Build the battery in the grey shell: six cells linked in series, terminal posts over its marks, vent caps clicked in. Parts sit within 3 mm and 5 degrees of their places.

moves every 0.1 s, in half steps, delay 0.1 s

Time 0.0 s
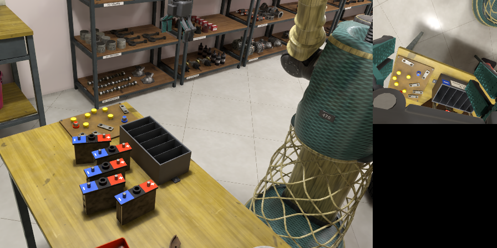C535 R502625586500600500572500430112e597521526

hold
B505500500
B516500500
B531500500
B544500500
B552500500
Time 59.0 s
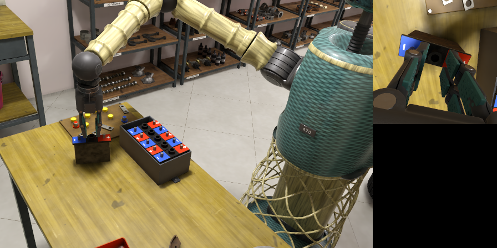C535 R437676487500600499596500527035e487589593

R503524499e495514501
R503510499
hold
hold
R500500500499500502465
hold
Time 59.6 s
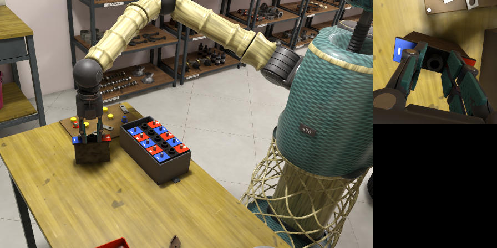C535 R438679486500600499596501527035e487591593

R502498501500500500500
hold
hold
hold
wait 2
R501474498
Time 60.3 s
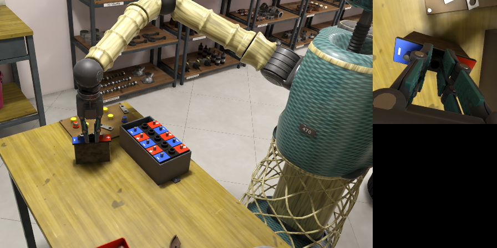C535 R438679487499600498596501527019e487591593

R501448498
R502426497500506500500
R506412497499514502500
R507426495499524502500e509484508
R507444495501534503500e506490506
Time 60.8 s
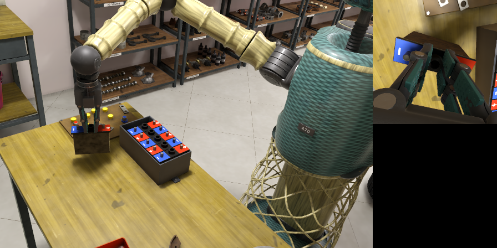C535 R438665487500600499599500514019e489586594

R507458500499538502500e508486507
R508458502499538502500e508484509
R511460509499538502500e509488512
R513462510500536500500
R513464510500536500500
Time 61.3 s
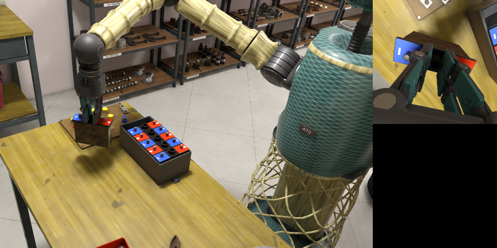C535 R439658488500600499598500481019e491583596

R515464511500536500500
R517462510499538502500
R522464510499538502500
R524468511500536500500e510496519
R523470513500536500500
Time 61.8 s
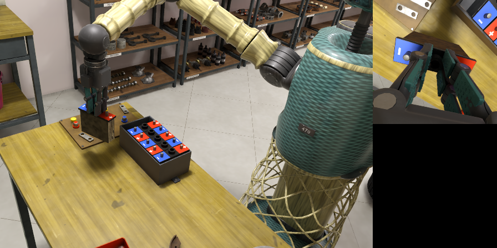C535 R444652491500600499585500448019e494580600

R522472515500536500500
R523474516500536500500
R524478518500538500500
R523476516500538500500e509500524
R526476515500536500500e509502524
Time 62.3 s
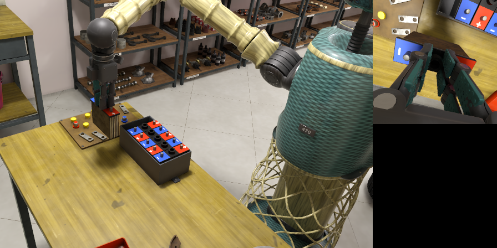C535 R449649496500600499561499421019e497579606

R525478517500536500500e512498523
R525480517500536500500e512498523
R525480517500538500500e513496521
R527482518500538500500
R528482516500536500500
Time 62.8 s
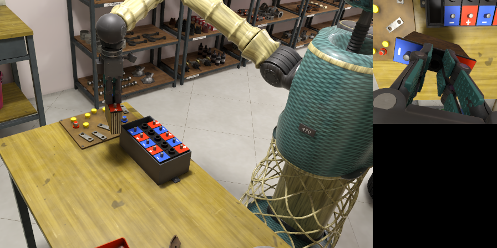C535 R455647501500600499529499404019e500579613

R526482515499536502500
R526484515499538502500e509508524
R527484518500536500500e500532528
R525486517501536498500e492554530
R525488517500536500500e490562529
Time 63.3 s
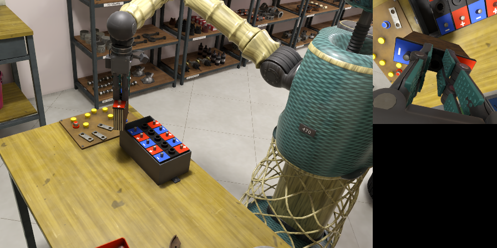C535 R461646506500600499494499400019e501585620

R526488515500536500500e492562530
R528486516498536499500e495554525
R528486516498536499500e499548525
R528488516500536500500e501538522
R529490514500538500500e504530521
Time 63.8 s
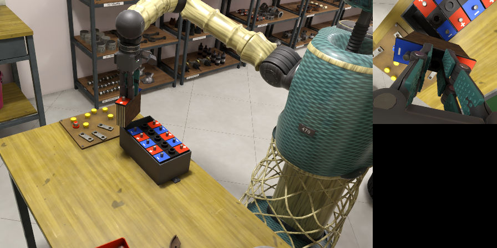C535 R467646511500600499460499408019e500599626

R527490513499538502500e508524523
R527492513499536502500e506532522
R527496513500536500500e502540520
R524502511501536498500
R516508509500530500500
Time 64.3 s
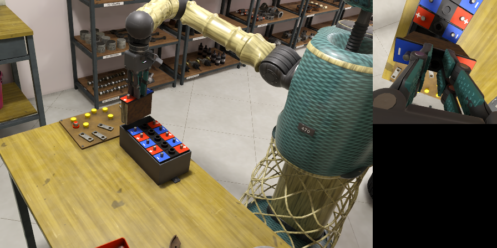C535 R473648515500600499430499428019e500607631

R510510506500522500500
R506502501500512500500
hold
hold
hold
hold
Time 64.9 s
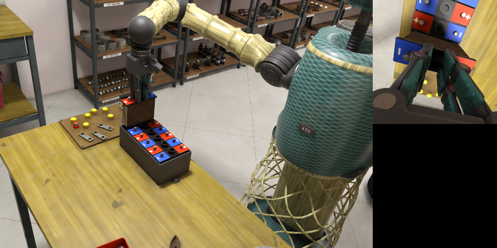C535 R474652516499600499423499436019e501610632

hold
R505486499
hold
hold
hold
R503496499
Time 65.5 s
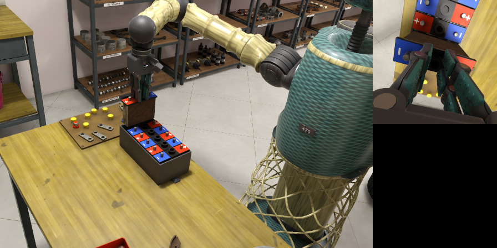C535 R474651516499600499423499436019e501610632

R502504501
R502508501
R502508501
R503512499
R503516499
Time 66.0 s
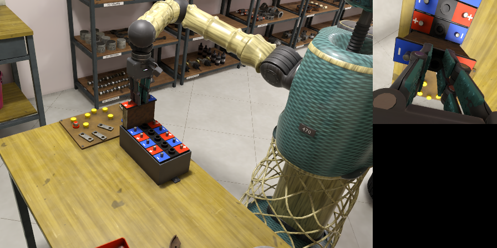C535 R474656516499600499423499436019e501612633

R504528498
R504538498
R504544500
R504544500
R504538500
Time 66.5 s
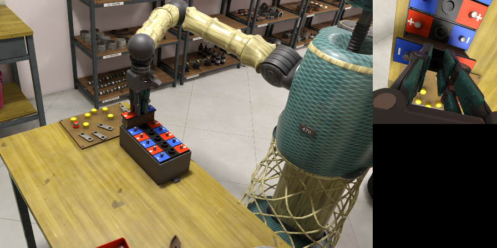C535 R474671516499600498423498436019e501616634

R503530499
R503516499
R505504499
R505496499
hold
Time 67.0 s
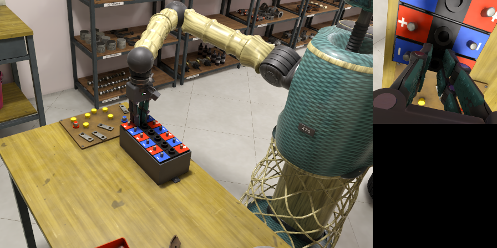C535 R474678516500600498423499436019e501617633

hold
R504488498
hold
hold
hold
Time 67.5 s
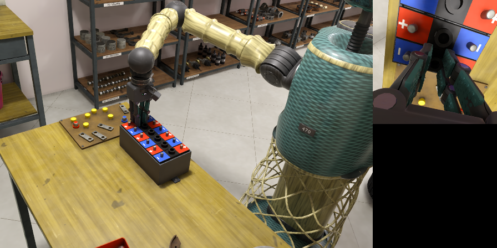C535 R474678516499600499423499436019e501617634

R502498501500500500510
R502498501500500500506
hold
hold
hold
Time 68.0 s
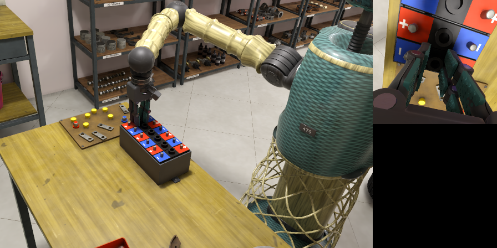C535 R474677516499600498423499436025e501617634

hold
hold
R501478498
R503456499
R503438499
